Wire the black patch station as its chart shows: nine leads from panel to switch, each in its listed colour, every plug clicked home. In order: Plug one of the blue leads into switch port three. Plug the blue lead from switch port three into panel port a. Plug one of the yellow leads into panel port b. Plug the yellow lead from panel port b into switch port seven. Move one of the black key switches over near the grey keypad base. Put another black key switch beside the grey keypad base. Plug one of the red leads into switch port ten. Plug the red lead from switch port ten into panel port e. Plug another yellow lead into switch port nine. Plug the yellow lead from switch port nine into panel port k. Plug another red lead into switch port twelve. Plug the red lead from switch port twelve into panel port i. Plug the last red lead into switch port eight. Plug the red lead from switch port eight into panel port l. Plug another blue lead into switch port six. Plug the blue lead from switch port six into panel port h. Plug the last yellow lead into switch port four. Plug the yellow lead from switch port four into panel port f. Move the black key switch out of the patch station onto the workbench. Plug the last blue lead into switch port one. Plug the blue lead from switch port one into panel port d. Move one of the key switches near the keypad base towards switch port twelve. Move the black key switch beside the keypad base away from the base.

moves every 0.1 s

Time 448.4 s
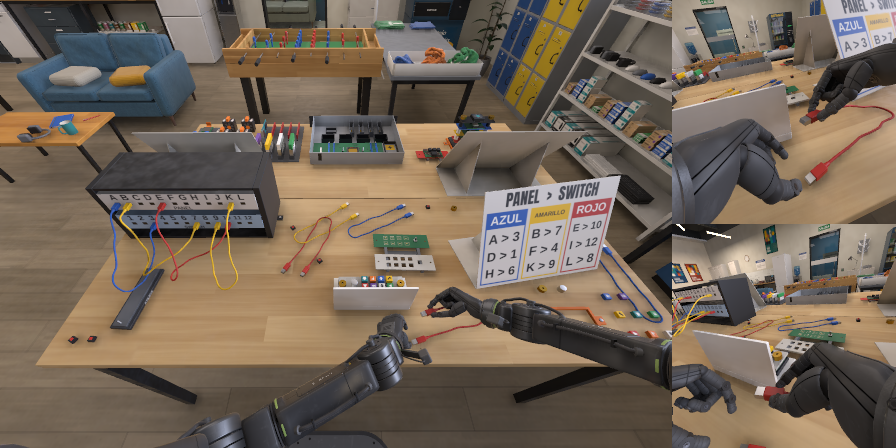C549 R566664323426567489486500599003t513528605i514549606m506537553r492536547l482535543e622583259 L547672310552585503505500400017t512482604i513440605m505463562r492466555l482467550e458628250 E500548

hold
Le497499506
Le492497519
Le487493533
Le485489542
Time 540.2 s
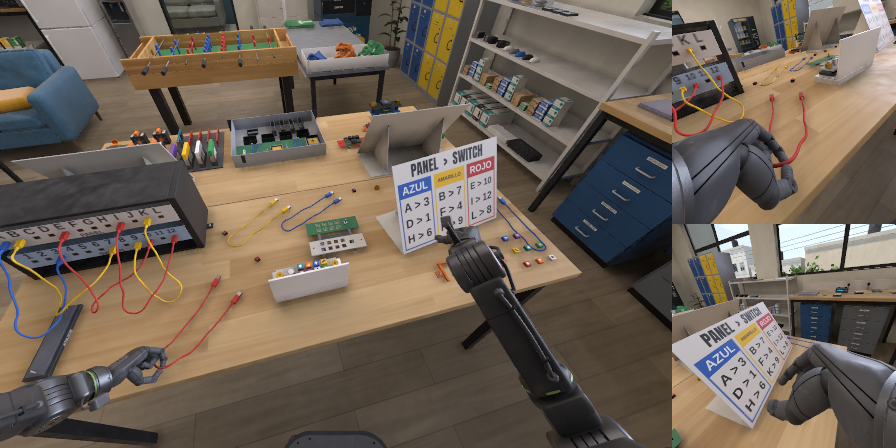C549 R568622351470571564591500542012t513522604i513556605m506536562r492534555l482533550e592619249 L399680293548588498497500400000t515470590i516456592m506462553r491464547l482465543e377574241 E500548

L500518494
L500510497t500499500i500499500m500500502r500500501l500500501
L501504498t499513503i498484503m500501506r500501503l501502503
Lt498521503i497473503m499500507r500502507l501502504
Lt498521502i497475501r500501504l501502506
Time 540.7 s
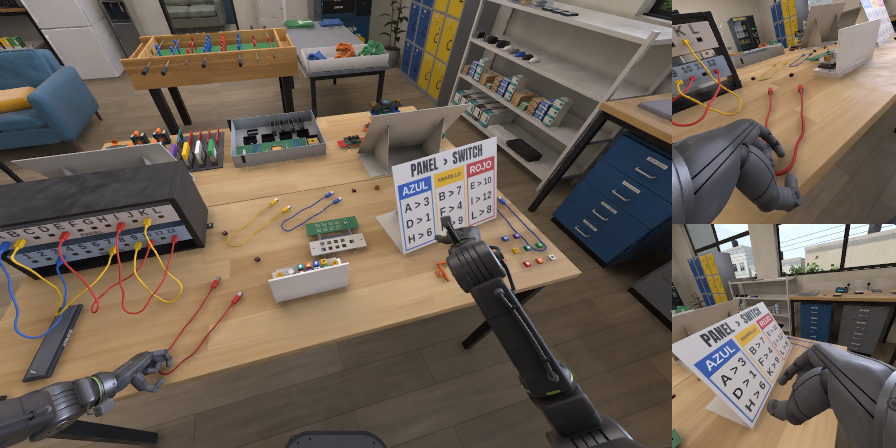C549 R568622351470571564591500542012t513522604i513556605m506536562r492534555l482533550e592619249 L399684292547588498497500400022t513484594i514437595m505463559r491466552l482467546e378579241 E500548

Lt499513500i499486500m500500504
Lr500500502
Ll500500501
hold
Lr500500501
Lr500500501
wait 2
Lr500501501
hold
L500500500
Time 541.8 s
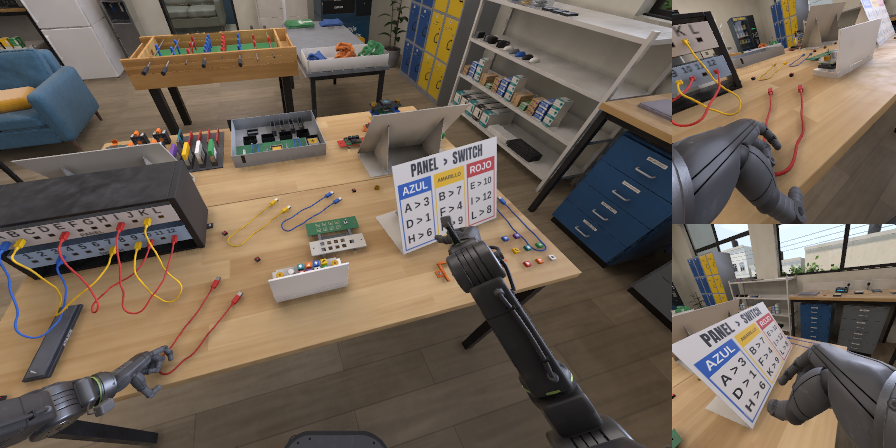C549 R568622351470571564591500542012t513522604i513556605m506536562r492534555l482533550e592619249 L399684292547588498497500400034t513493593i513429594m506463562r491467556l482467550e378579241 E500548

hold
hold
hold
L501495499
L501490499
L500484499
